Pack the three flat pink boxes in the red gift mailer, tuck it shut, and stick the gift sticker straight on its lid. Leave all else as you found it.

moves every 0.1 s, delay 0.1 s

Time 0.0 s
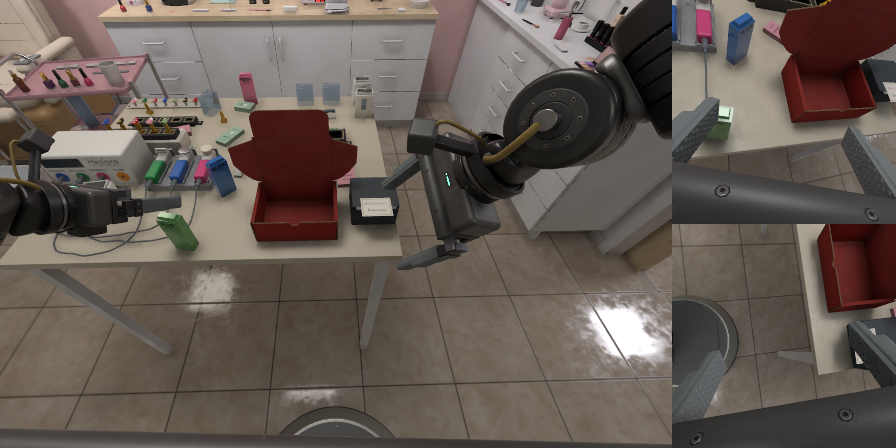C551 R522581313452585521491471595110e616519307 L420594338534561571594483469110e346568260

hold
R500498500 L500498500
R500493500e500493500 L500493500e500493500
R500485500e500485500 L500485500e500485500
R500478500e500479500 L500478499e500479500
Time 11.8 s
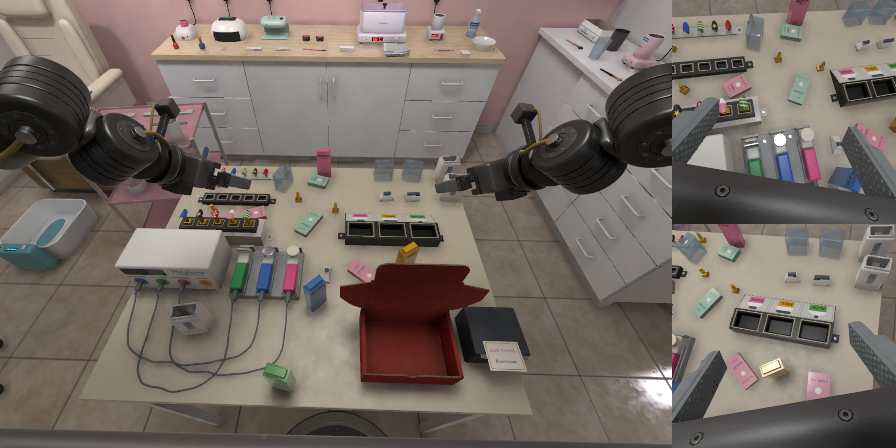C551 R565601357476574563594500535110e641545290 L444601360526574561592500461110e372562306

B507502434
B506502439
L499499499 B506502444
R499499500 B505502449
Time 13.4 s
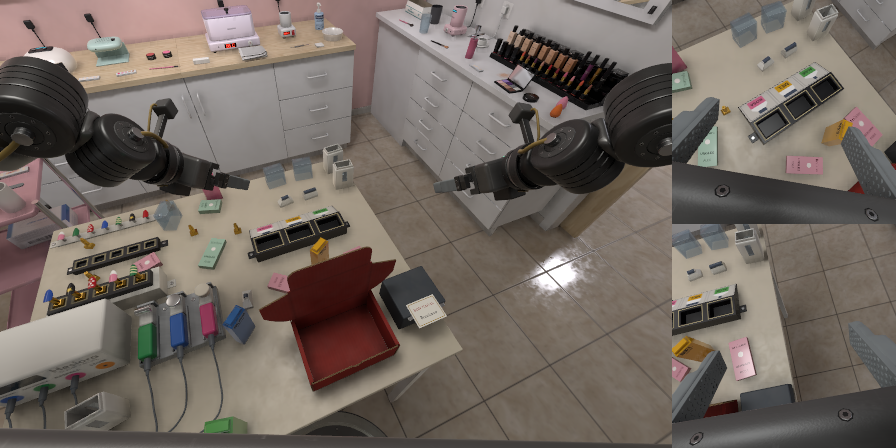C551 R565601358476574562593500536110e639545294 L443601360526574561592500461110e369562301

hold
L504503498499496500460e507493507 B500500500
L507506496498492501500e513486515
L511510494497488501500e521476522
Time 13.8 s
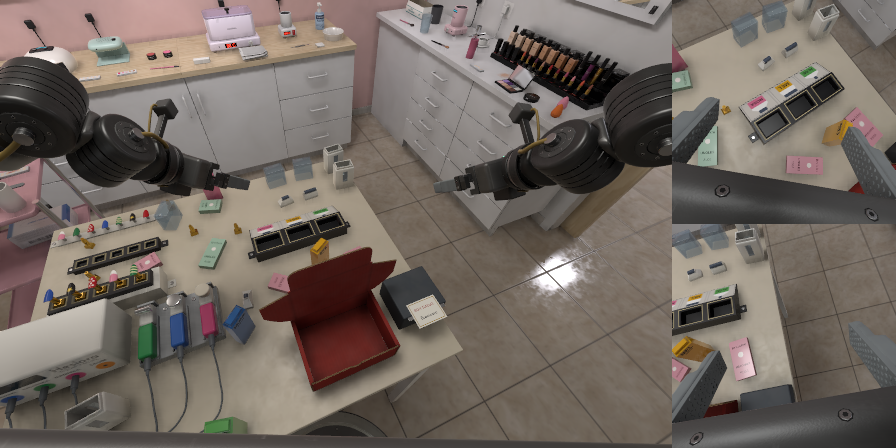C551 R565601358476574562593500536110e639545294 L444601359525575561593499463110e370561302

L513512494497486501500e529465526
L515513492496483501500e539455529
L514514491495482501500e549450529
L513515491495481501500e554454527
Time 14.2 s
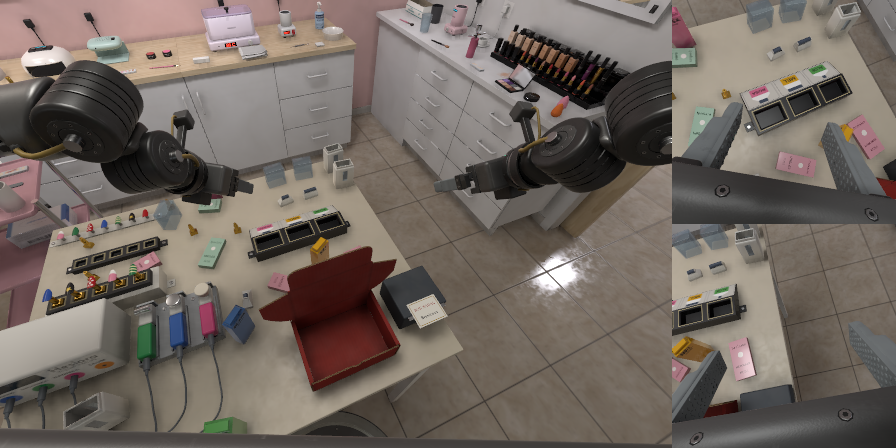C551 R565601358476574562593500536110e639545294 L449606357513578562598499481070e381548312

L511518492495480501500e557465524
L511518492495480500500e557474520
L510519492495481500500e553481515
L509519492496481500500e549487512
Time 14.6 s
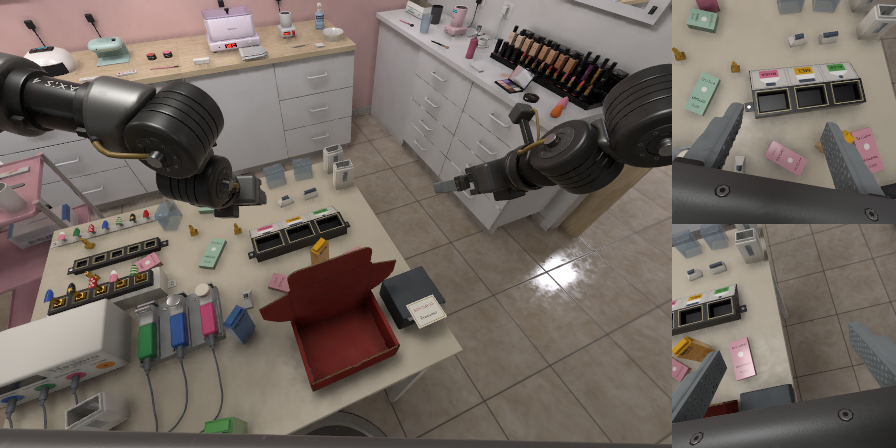C551 R565601358476574562593500536110e639545294 L454613354496581558600500508070e403533322

L509520492496481499500e546491509
L509520493496481499500e542496508
L508521493495481498500e538498505
L507522493495481498500e534500504
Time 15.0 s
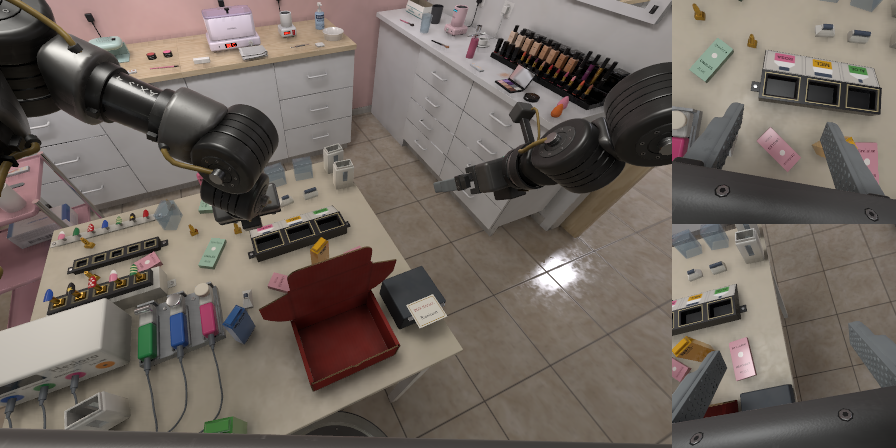C551 R564601358476574562593500536110e639545294 L458621351482585550594500534070e422529326

L507523494496481498500e531502503
L506523494496481498500e529503502
L505524494496481497500e524507502
L505523495496481497500e516513503
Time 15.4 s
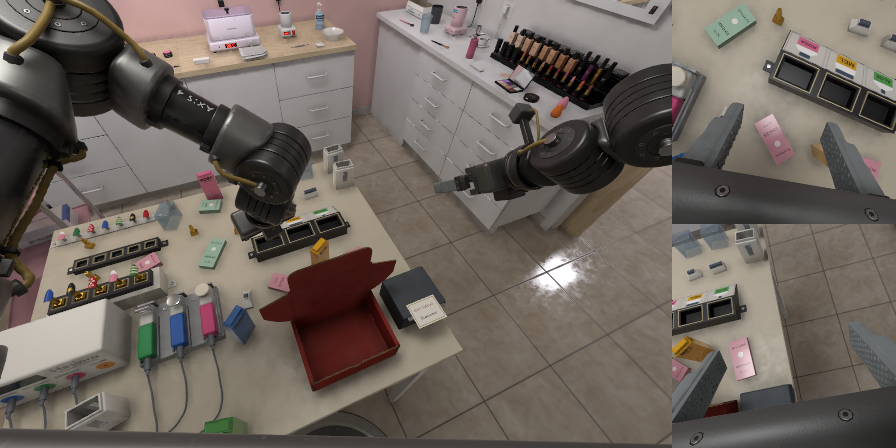C551 R565601358476574562593500536110e639545294 L461630348472588539581500558070e435530327

L504524495497481497500e510520504
L504525495497481496500e507523504
L503526496497481496500
L503525496497482496500
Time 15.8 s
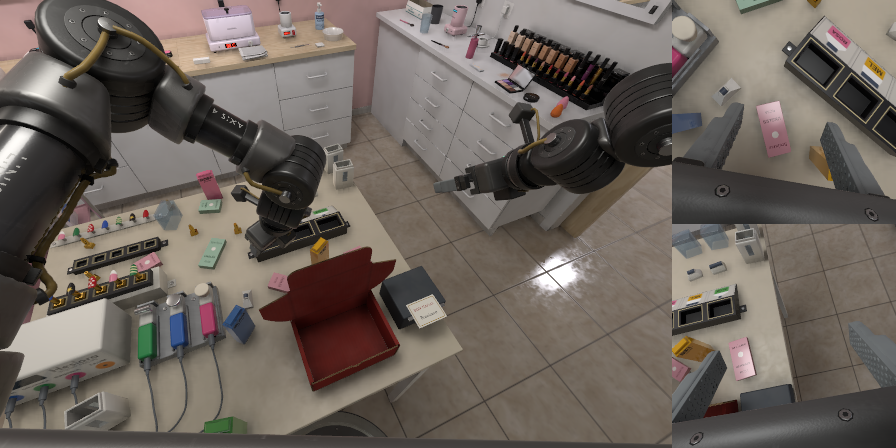C551 R565601358476574562593500536110e639545294 L462640346468591526563500578070e440537329

L504524496498482496500
L504522496499484497500
L504520496499485497500
L503518497499487497500
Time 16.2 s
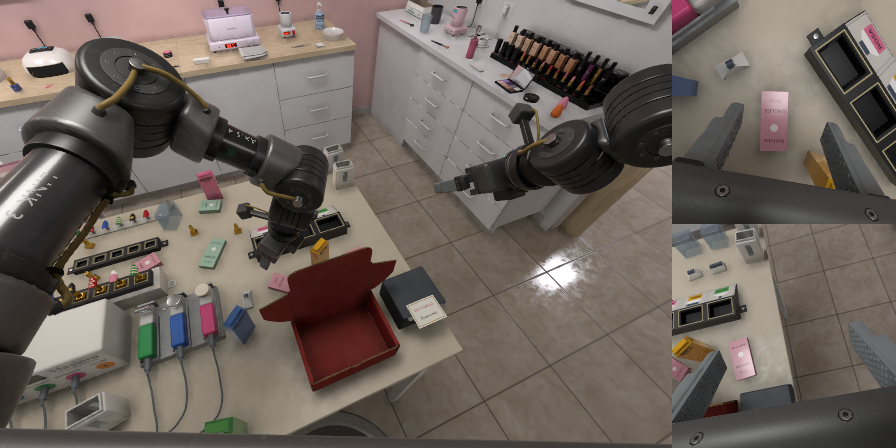C551 R565601358476574562593500536110e639545294 L464650345467593515541500591070e441547330

L502514498499489497500
L501508499
L501503499500498499500
hold
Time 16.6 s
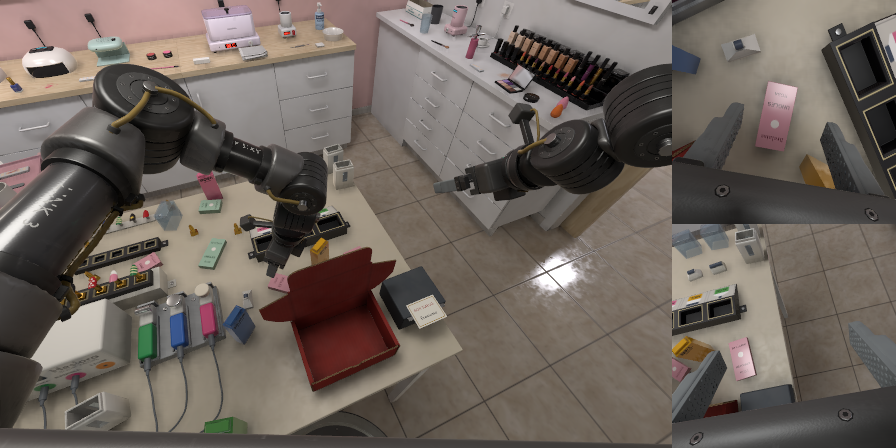C551 R565601358476574562593500536110e639545294 L465656344469595509527500596070e441552330

hold
hold
L497511500
L495524501
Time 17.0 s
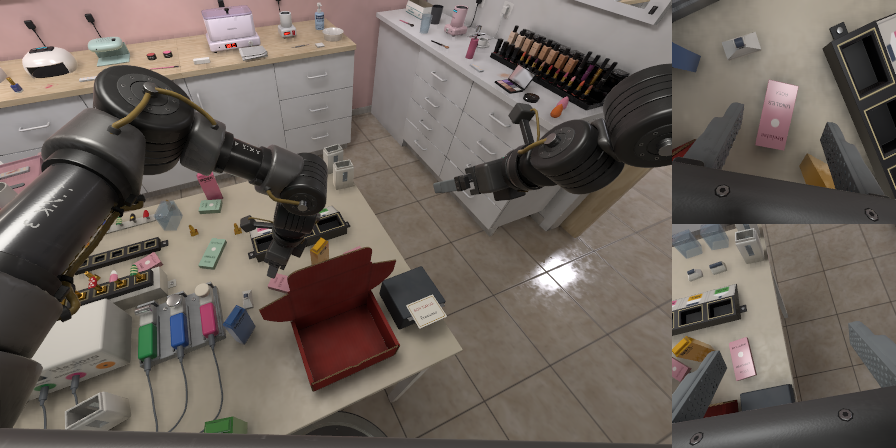C551 R565601358476574562593500536110e639545294 L465656344469595509527500596070e441552330

L494535501
L495538502e505527498
L495538501e503529497
L495534501e498532496
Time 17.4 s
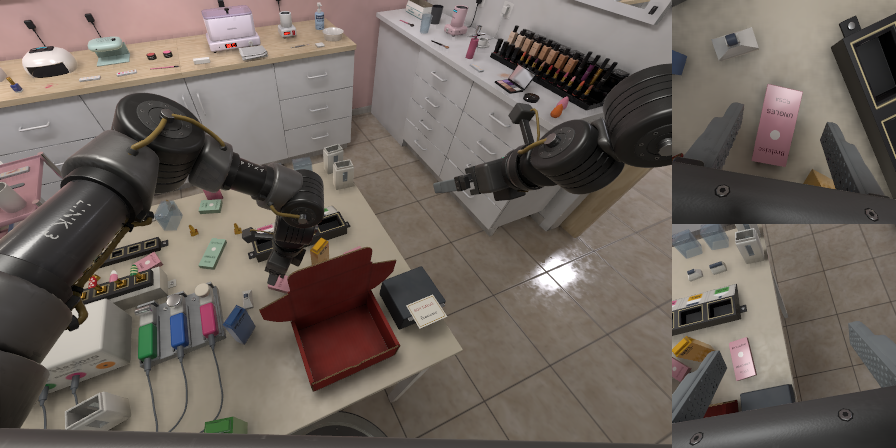C551 R565601358476574562593500536110e639545294 L463669344469595509527500596070e442562330

L494530500e497531496
L495526501e497525495
L497521501e497522495
L498516501e498519496
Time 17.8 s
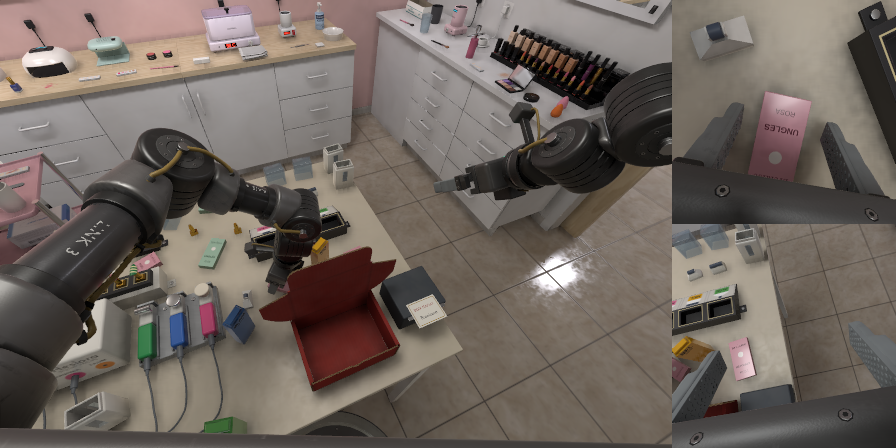C551 R565601358476574562593500536110e639545294 L461681345469595509527500596070e441573328

L498509500e496513497
Le498505499
L500500500
hold
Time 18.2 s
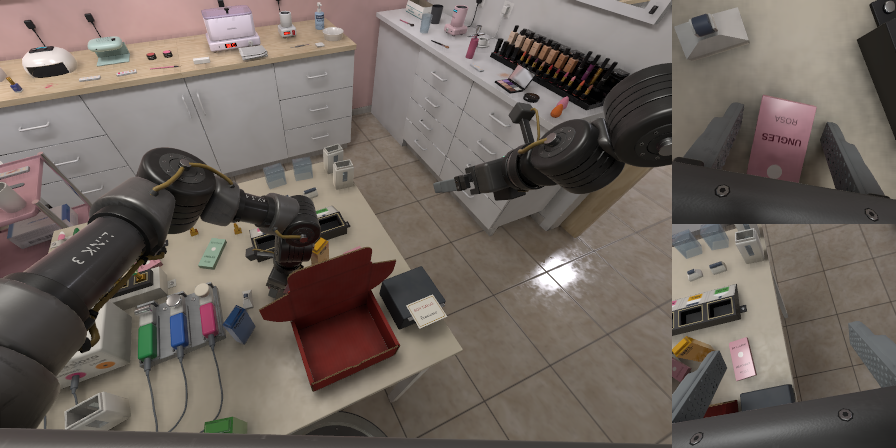C551 R564601358476574562593500536110e639545294 L460686345469595509527500596070e440579326

hold
L500500500500500500497
hold
hold
L500500499500500500497
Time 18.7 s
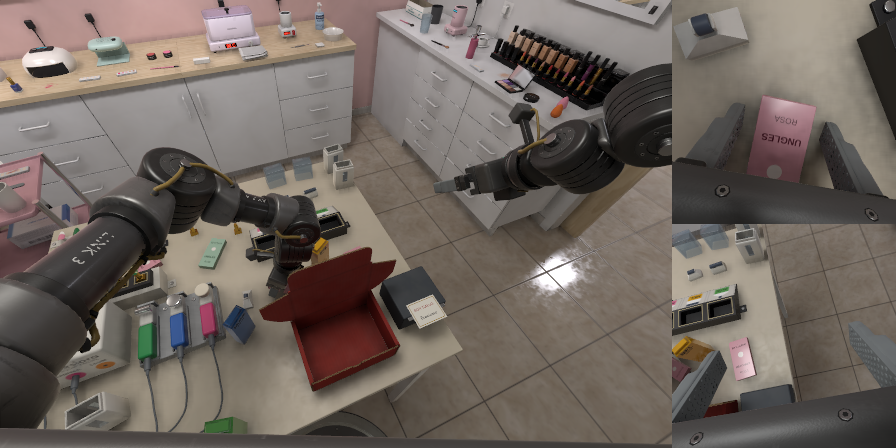C551 R565601358476574562593500536110e639545294 L460686345469595509527500596067e440579326

hold
L500500500500500500497
hold
L499499500500500500497
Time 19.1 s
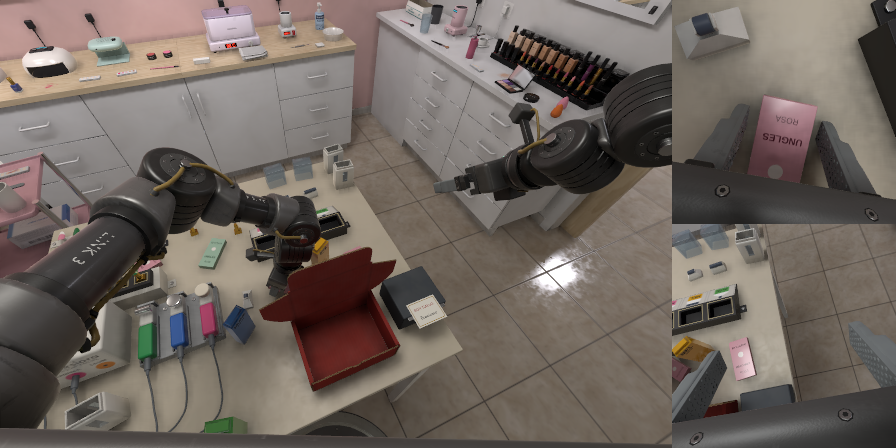C551 R565601358476574562593500536110e639545294 L460686345469595509527500596061e440579327

hold
L500500500500500500497
hold
L500500500500500500497
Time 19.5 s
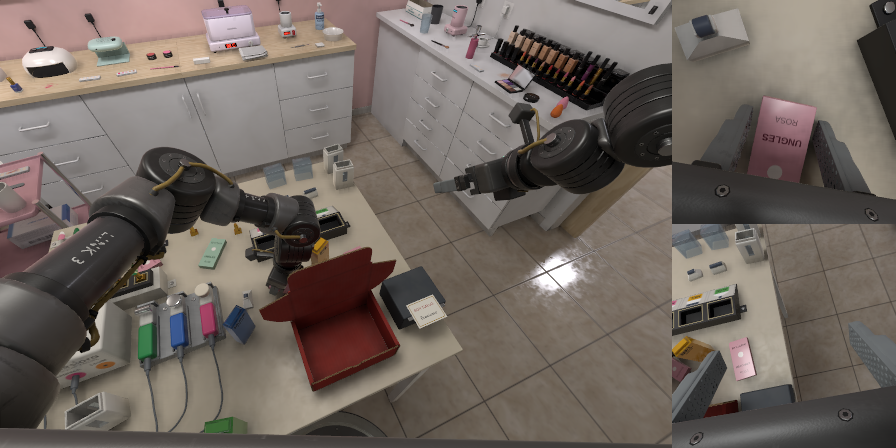C551 R565601358476574562593500536110e639545294 L460686345469595509527500596055e440579327

hold
L500500500500500500497
hold
L500500499500500500497
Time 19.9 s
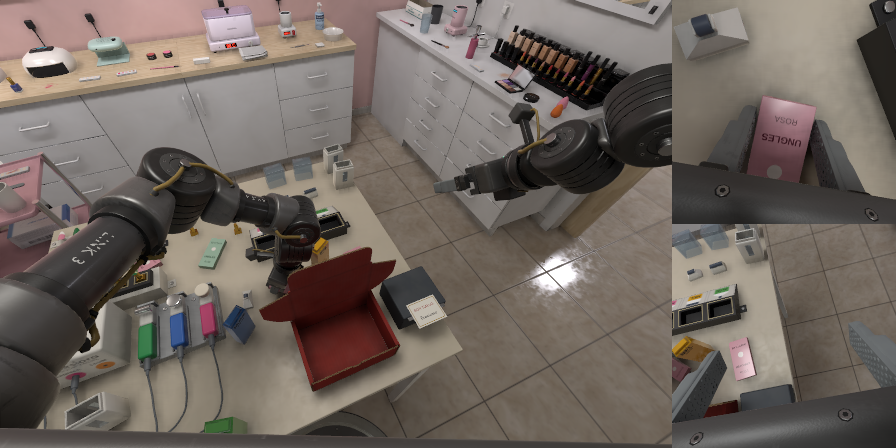C551 R565601358476574562593500536110e639545294 L460686345469595509527500596049e440579327

hold
L500499500500500500497
hold
L500500500500500500497
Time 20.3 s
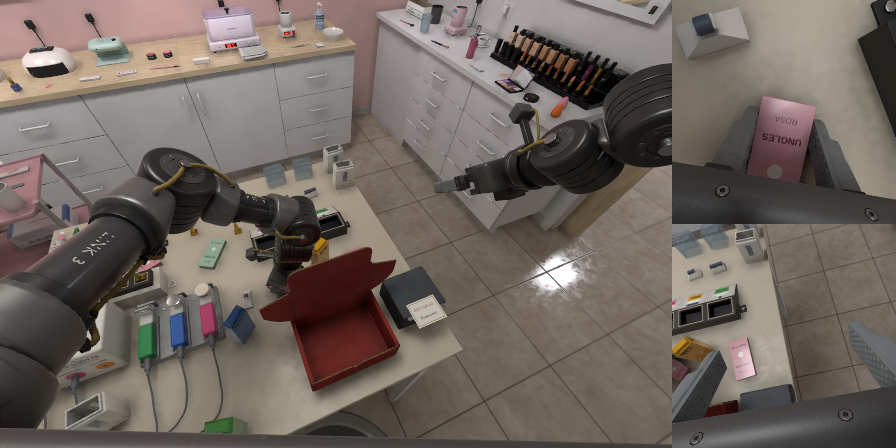C551 R565601358476574562593500536110e639545294 L460686345469595509527500596044e440579327

hold
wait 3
L501488500
L503476499
L505464498
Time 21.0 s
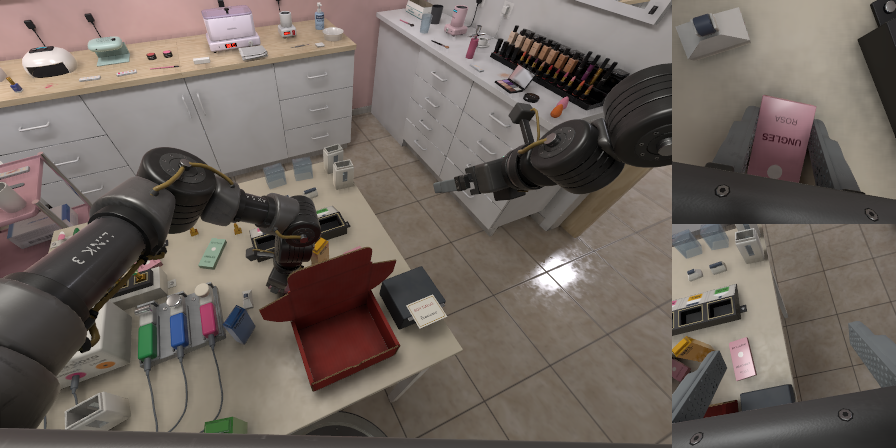C551 R565601358476574562593500536110e639545294 L461685345469595509527500596044e440578327

L507458497
L508451498500499500500e503459507
L508448497e508450506
Re500501500 L508445496500498500500e509443503
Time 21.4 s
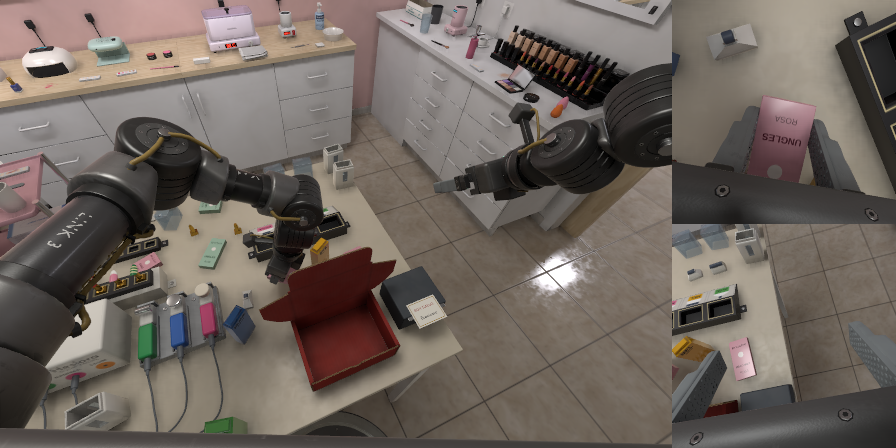C551 R565601358476574562593500536110e639545294 L463668344469595509527500596044e439565329

L507444495499496500500e510440499
L506444494499494501500e508443496
L505444494499493501500e509442492
L505444494500493500500e504447490
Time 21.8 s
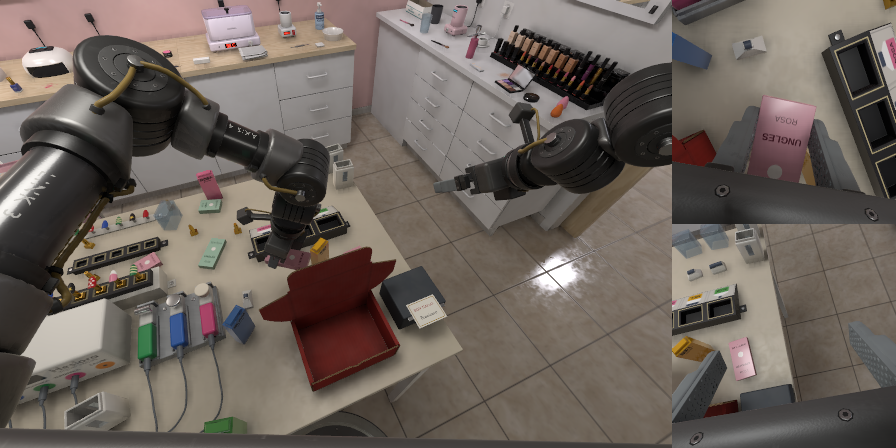C551 R564601358476574562593500536110e639545294 L466643342468595507521500598044e442537328

L505445494500493500500e501451488
L508445491500492500500e505451484
L511447487499492500500e508453482
L517453480499491500500e513457480
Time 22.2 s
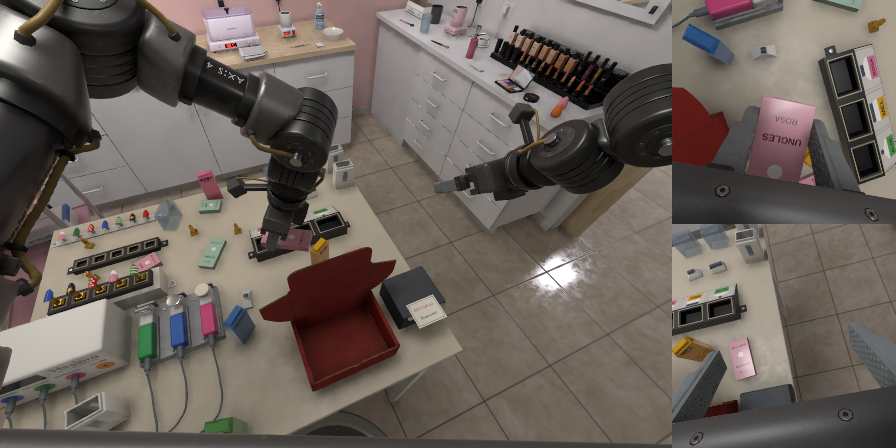C551 R565601358476574562593500536110e639545294 L469620339468595504511499599044e444516322

L524459473499491500500e519462480
L530471466500491500500e523474483
L534481462500491500500
L536493459499492500500
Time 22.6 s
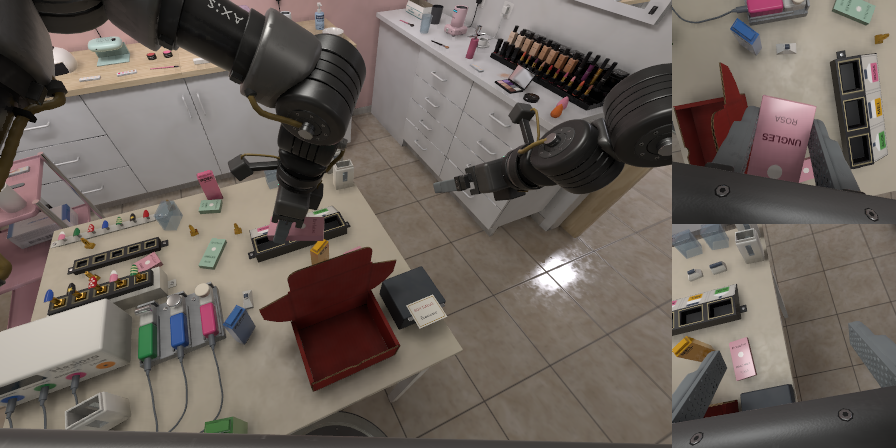C551 R565601358476574562593500536110e639545294 L478607329468595500500500600044e450506317

L537502459499492500500
L536513460499491500500
L533523463500491500500
L528534469500491500500
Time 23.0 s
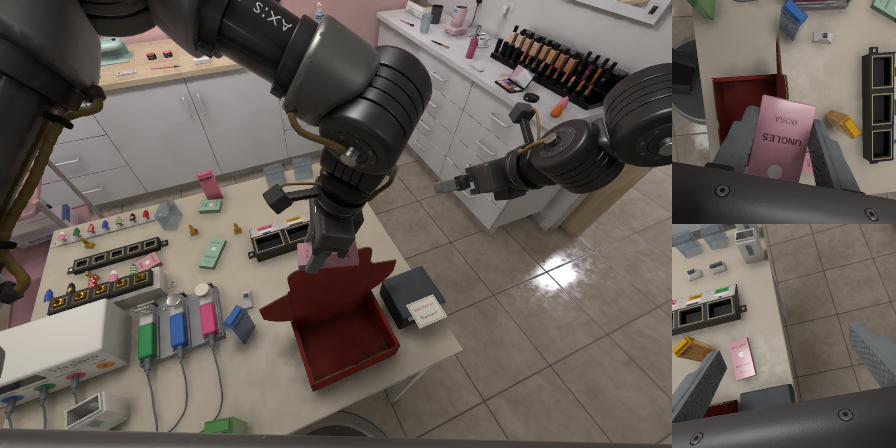C551 R565601358476574562593500536110e639545294 L492607313468595496488500599044e462508315

L521543476500491500500e527535506
L515550483499491499500e521540508
L509552489500492499500e515547510
L506552493500493499500
